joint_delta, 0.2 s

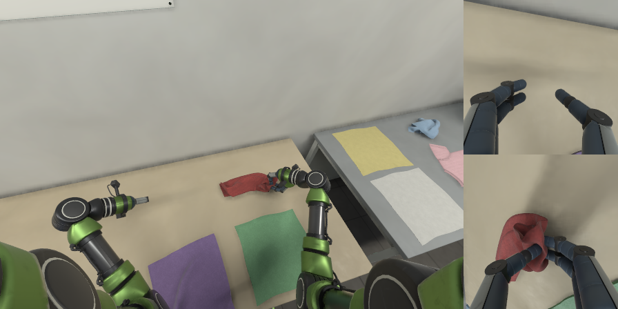R joints 14 1 101 59 -75 111, 548 -190 819, 24 32 -92, -56 -73 -40, 0, tips 0 -6 141, 12 9 144, -12 9 144. L joints 45 -7 125 58 -111 76, 419 371 900, 46 0 -89, 23 -97 12, 45, tips 0 32 146, 12 -31 147, -12 -31 146. Torso joints 599. Base. Head 0 52. Camera 108 0 1599, 62 0 -78, 0 -100 0

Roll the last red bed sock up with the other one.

R470499542417481568500t500519489i500483492m500483492 L500500500500500500499t500500500i500501500m500500500 B500500500 E501500
